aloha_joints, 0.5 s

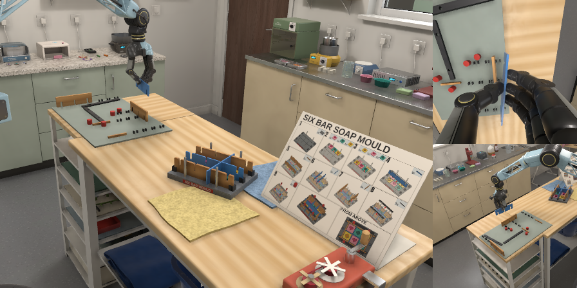R joints -14 58 -14 64 12 56 26, 926 87 169, 5 -3 -100, 89 -44 5, 0, tips 0 -13 175, 30 10 178, 0 10 177, -30 9 178. Torso joints 628. Camera -442 -1201 681, 77 49 -40, 55 -83 5
[-0.238, 1.013, -0.250, 1.124, 0.218, 0.986, 0.451, 0.00, 0.000, -0.013, 0.175, 0.030, 0.010, 0.178, 0.000, 0.010, 0.177, -0.030, 0.009, 0.178, 0.628]

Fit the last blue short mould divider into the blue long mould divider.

[-0.149, 0.877, -0.311, 1.412, 0.255, 0.851, 0.510, 0.00, 0.000, 0.001, 0.170, 0.030, 0.002, 0.174, 0.000, 0.004, 0.175, -0.030, 0.000, 0.175, 0.628]
